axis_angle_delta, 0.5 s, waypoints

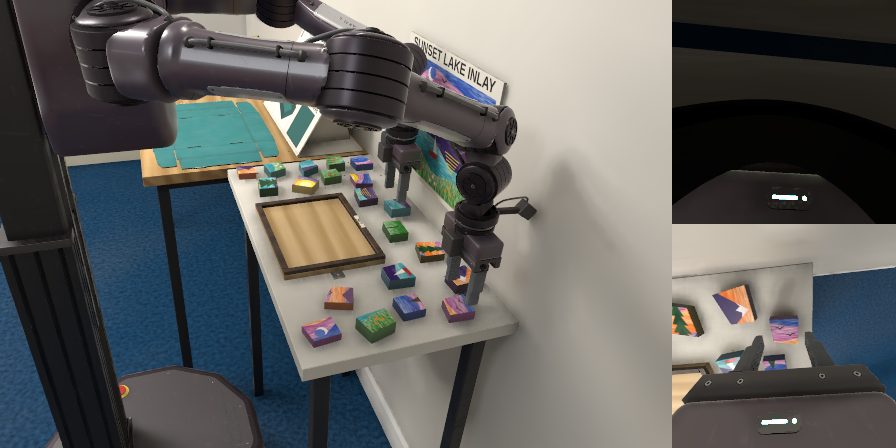R 563 -313 861, 0 0 -100, -2 -100 0, 59. L 596 37 860, 0 0 -100, -1 -100 0, 56. Base. Camera 91 -945 1445, 30 79 -53, 94 -33 4

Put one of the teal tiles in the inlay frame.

right position: -0.1 0.0 0.0
left position: -0.1 -0.3 -2.8; rotation: -0.53 -0.58 0.62 0.8
base: 0.0 0.0 0.0
